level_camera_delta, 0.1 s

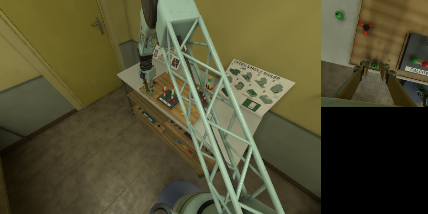R -104 739 738, 0 100 -1, 79 -1 -62, 39. Base. Camera 784, 0 80 60, 100 0 0

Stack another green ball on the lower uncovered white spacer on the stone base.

R500507500501500500500 B500500500
